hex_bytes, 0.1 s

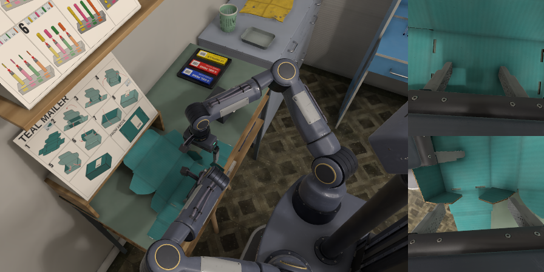R -46 986 589, 2 100 -1, -86 2 52, 108. L -85 1060 465, -39 89 23, 51 0 86, 80. Base. Camera 1928, -3 83 56, 100 4 0

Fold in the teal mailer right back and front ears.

80180182780080080005580080080080080080045D800800800
